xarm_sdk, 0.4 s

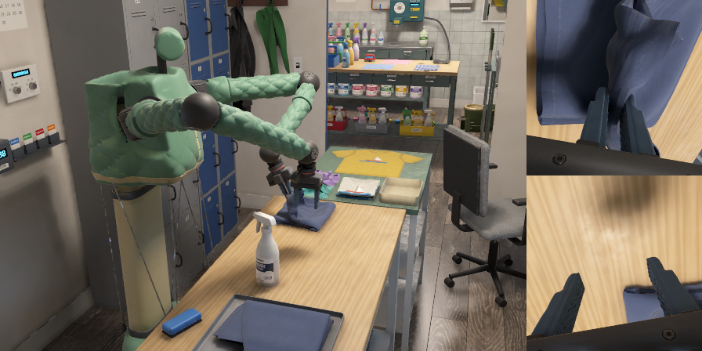R 728 -174 1031, 0 0 -100, -100 2 0, 64. L 584 76 949, 42 -1 -91, 91 -1 42, 13. Base. Camera 1237 -2026 1861, -32 88 -35, 94 33 -3
right.set_servo_cartesian([727.6, -174.3, 1031.5, 179.9, 0.0, -91.0])
right.set_gripper_position(497)
left.set_servo_cartesian([584.1, 75.8, 949.5, 155.5, 0.1, 89.1])
left.set_gripper_position(98)
base.move(0.0, 0.0, 0.0)

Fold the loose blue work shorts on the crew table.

right.set_servo_cartesian([727.5, -174.4, 1031.5, 180.0, 0.1, -90.9])
left.set_servo_cartesian([540.4, 76.5, 919.0, 151.3, 0.2, 89.1])
left.set_gripper_position(58)
base.move(0.0, 0.1, 0.0)
